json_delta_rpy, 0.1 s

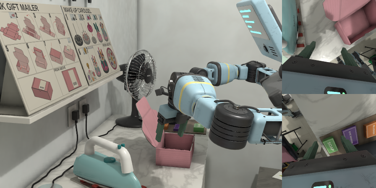R 489 -412 85, 0 0 -100, 99 -17 0, 75. L 548 129 157, 21 -26 -94, -72 -70 3, 85. Base. Camera 388 1389 558, 20 -96 -20, -98 -21 1

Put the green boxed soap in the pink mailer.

{"right": {"position": {"x": -3.9, "y": -17.3, "z": -11.8}, "rotation": {"roll": -0.1, "pitch": -0.1, "yaw": 2.5}}}
